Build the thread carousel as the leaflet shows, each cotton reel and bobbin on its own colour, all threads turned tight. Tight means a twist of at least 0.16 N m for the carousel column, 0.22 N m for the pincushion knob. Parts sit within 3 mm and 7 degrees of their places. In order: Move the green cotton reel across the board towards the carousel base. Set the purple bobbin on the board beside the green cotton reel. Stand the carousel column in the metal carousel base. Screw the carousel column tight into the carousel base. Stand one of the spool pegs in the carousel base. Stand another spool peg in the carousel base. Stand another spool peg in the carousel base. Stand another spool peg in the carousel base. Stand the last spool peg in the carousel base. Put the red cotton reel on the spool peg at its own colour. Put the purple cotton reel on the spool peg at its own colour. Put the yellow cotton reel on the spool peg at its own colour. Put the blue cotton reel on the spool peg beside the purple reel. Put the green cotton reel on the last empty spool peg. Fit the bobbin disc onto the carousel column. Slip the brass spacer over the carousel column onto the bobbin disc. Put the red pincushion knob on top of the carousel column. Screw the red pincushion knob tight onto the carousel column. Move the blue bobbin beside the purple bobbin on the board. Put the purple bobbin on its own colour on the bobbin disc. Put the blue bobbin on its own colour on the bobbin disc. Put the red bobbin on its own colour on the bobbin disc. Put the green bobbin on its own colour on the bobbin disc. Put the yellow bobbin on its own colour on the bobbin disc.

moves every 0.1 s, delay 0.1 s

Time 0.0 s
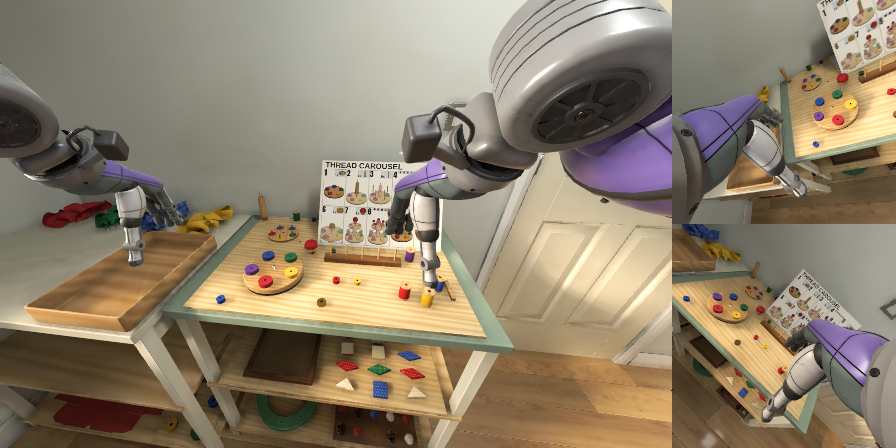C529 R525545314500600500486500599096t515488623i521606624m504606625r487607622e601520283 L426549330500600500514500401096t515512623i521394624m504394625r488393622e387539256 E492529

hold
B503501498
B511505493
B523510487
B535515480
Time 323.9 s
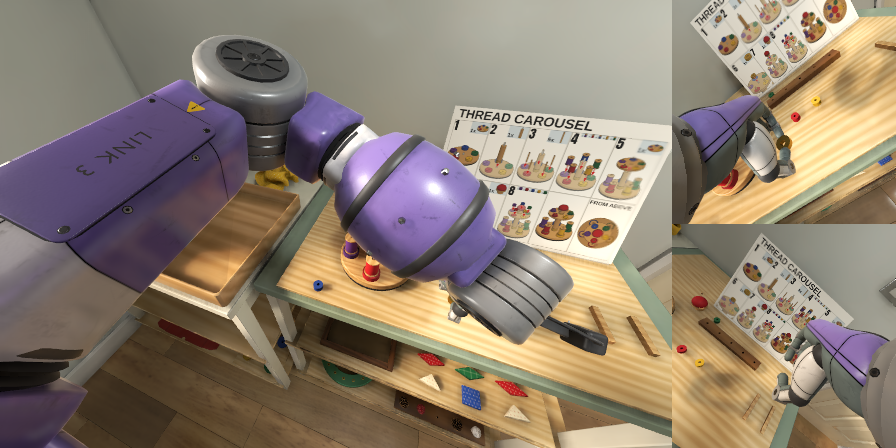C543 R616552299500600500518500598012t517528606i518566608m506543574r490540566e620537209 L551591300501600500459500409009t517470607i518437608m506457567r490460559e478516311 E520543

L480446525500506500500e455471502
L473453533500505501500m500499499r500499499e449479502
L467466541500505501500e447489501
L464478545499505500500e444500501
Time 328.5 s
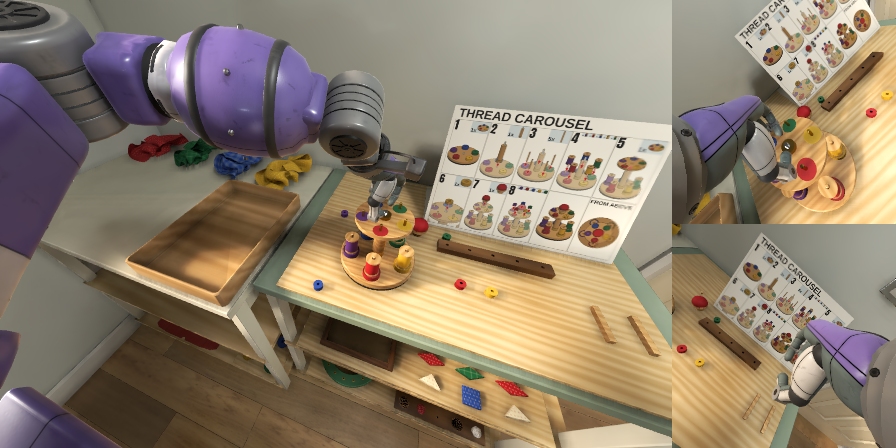C543 R616552299500600500518500598012t517528606i518566608m506543574r490540566e620537209 L523568334501600499440500420016t517475607i517431608m506457567r490459559e433510312 E520543

L500493500m500500505r500501505
L500497500
Le499497499
Lr500500501
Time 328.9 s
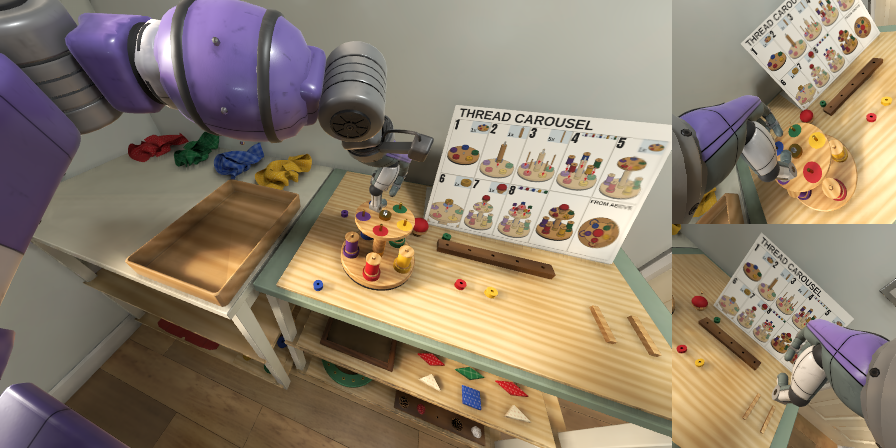C543 R616552299500600500518500598012t517528606i518566608m506543574r490540566e620537209 L523565334501600499440500420015t517474607i517432608m506457573r490460565e433509312 E520543

hold
hold
Lt500501501i500499501m500500501
Lt500506508i500491510m499499512
Lt500519516i501477516m499486534
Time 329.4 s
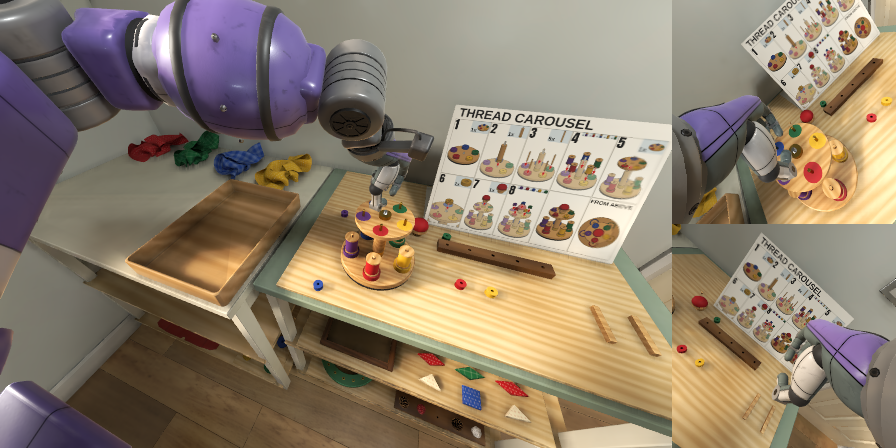C543 R616551299500600500518500598012t517528606i518566608m506543574r490540566e620537209 L523565334501600499440500420018t518476609i517429612m506457578r490460566e433508312 E520543

Lt499530515i503469513m499456547
Lt498530507i506475504m501443535
Lt499518500m501454514
Lt499508498i504496499m501476501
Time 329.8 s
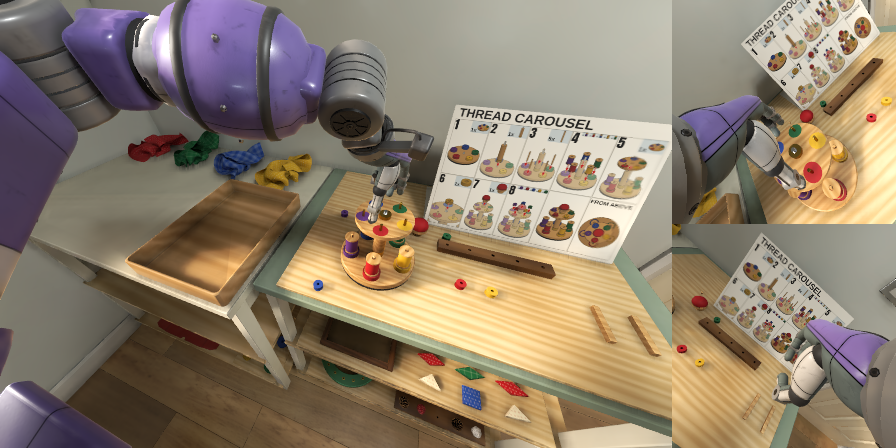C543 R616551299500600500518500598012t517528606i518566608m506543574r490540566e620537209 L523565334501600499440500420096t516510624i522396624m506402626r490460566e433508312 E520543

Lt499503499
hold
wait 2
L501499500t500497501i500501501m500501500
L502496502500497500500t500488502i500510501m500507500
